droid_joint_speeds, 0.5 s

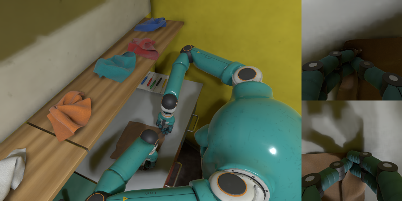R joints 93 53 -86 128 71 -77 -82, 369 -98 838, 13 1 -99, -99 1 -13, 0, tips 0 -8 146, 12 2 147, -12 4 147. L joints 96 55 -89 128 -109 75 97, 375 107 840, 14 0 -99, 99 0 14, 0, tips 0 8 146, 12 -5 147, -12 -3 148. Torso joints 451. Base. Camera 141 428 1659, 34 -61 -71, -91 -42 -7

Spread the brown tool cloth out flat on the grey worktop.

[-0.01, 0.01, 0.00, 0.07, -0.02, -0.02, 0.06, 0.67, 0.000, -0.049, 0.004, 0.000, 0.068, 0.001, 0.000, 0.064, 0.001, -0.01, 0.01, 0.00, 0.07, -0.03, 0.02, 0.06, 0.67, 0.000, 0.050, 0.004, 0.000, -0.062, 0.003, 0.000, -0.064, 0.002, 0.000, 0.000, 0.000, 0.000]
